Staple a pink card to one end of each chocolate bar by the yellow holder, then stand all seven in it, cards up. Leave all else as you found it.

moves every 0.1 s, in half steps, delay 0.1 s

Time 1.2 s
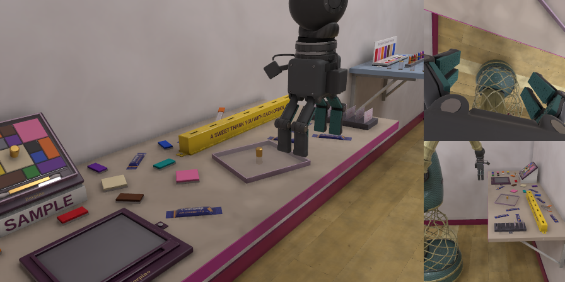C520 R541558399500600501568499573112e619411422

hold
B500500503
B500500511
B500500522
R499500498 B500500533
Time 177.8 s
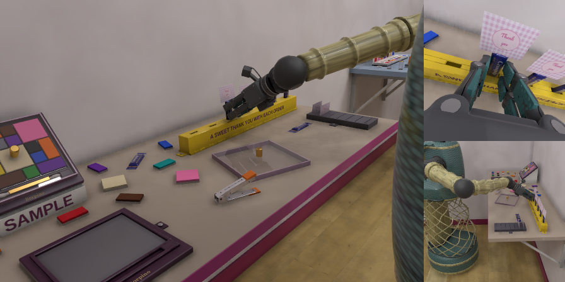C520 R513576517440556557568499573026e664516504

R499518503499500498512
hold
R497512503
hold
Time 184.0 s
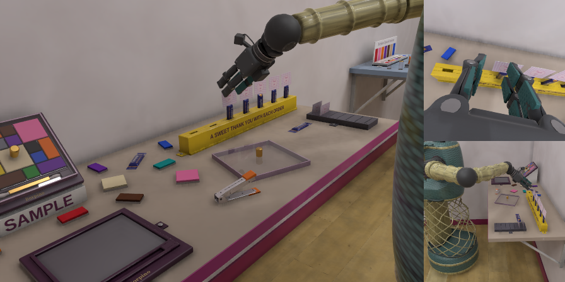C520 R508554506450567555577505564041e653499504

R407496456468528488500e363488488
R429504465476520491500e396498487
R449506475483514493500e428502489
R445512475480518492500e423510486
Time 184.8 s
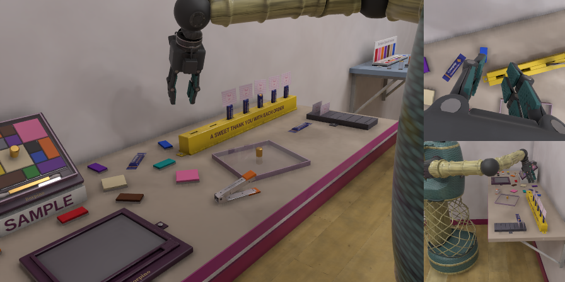C520 R473556490481592533596510527041e603499497

R404570455468530488500e377564445
R412580460471526489500e394568443
R423586465473524490500e405564444
R442574473481518494500e426552451
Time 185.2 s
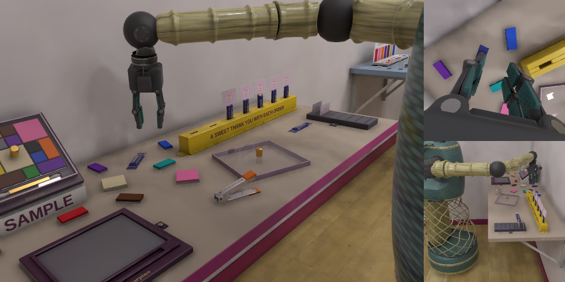C520 R450573480498600508600502500041e570516482

R463552483489512498500e455542467
R483526493496506499500
hold
hold
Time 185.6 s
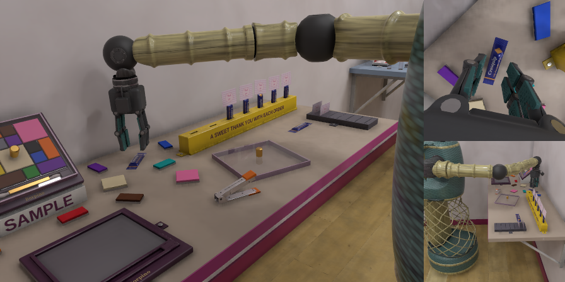C520 R443582476501600500600499492041e563521477

hold
hold
hold
R498518501
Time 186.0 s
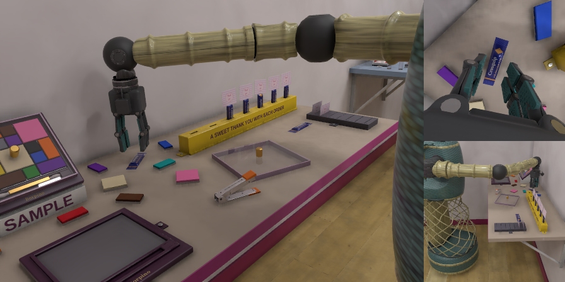C520 R443583476501600501600499492041e564521477

R499536498498500501500
R499544498
R500538500e504524499
R500522500501500502500
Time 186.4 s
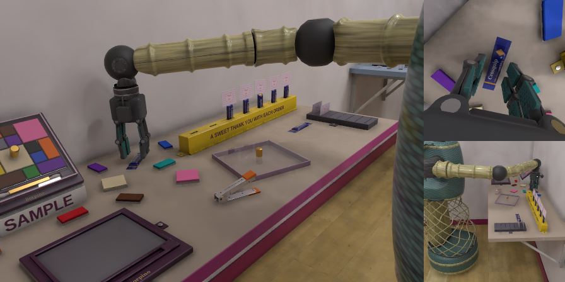C520 R443590476501600500600499492041e563525477

R499508498501500502483
hold
hold
R500500500
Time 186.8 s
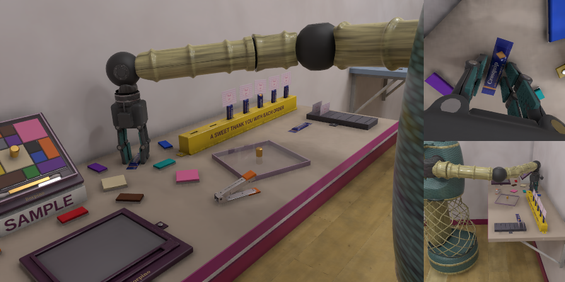C520 R443591476500600500600500492028e564526477

hold
hold
R500496500
R504476499500498500500
R509456495500494500500
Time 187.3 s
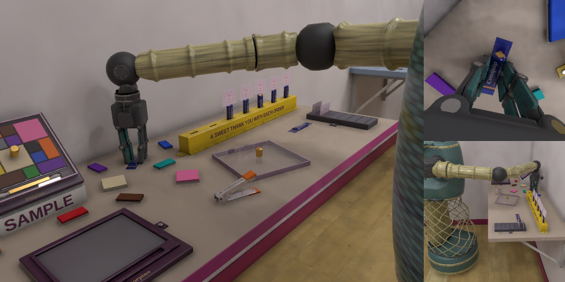C520 R443591476500600500600500493026e564525478

R529452486500482500500e527480523
R552460478500468500500e547484537
R571466473500454500500e567486547
R582466468498446501500e574482549
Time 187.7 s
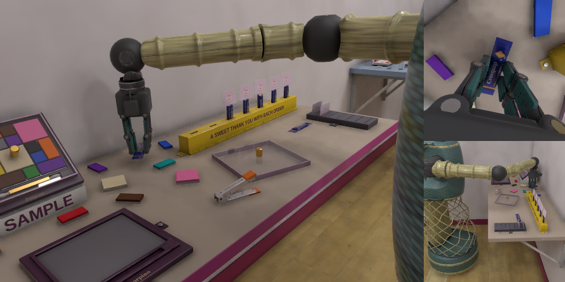C520 R449583473499600501600500506026e570521482

R585472464497444499500e574482544
R587480464499444498500e571490539
R587486464499444498500e569492535
R587492464499444498500e564496531
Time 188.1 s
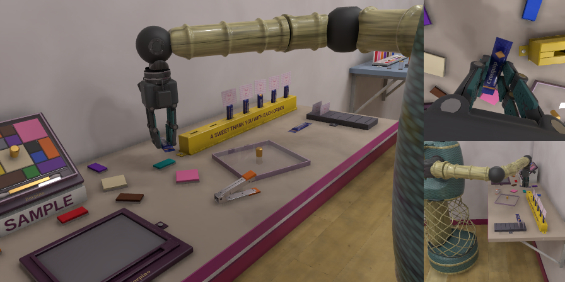C520 R467577466499600501589501545026e586518492

R583496465499446498500e562500527
R578498467499450498500e556502523
R559502475499462496500e541502515
R543502483499472496500e529500511
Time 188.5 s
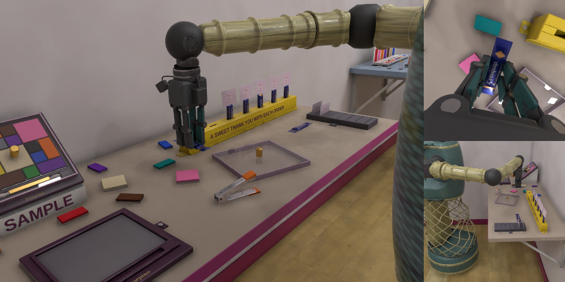C520 R484575458499600501565500576026e600517498

R540504482499474498500e527502510
R550504479499468498500e538504512
R567506473499458498500e545502514
R579508466500450500500e556504517
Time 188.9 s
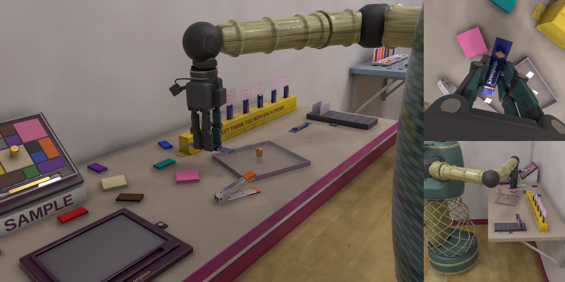C520 R495576454500600500547500588026e607517500

R584514463500446500500
R585518464499444498500
R585522464499444498500
R584526463499444498500
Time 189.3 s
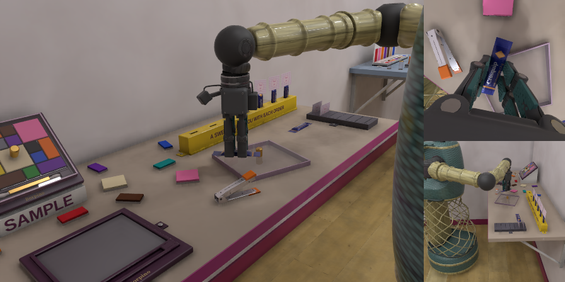C520 R512579447499600501509499600026e620517503

R583530465499446498500
R578532467499450498500e555542506
R561528475499460498500
R540522482497472499500
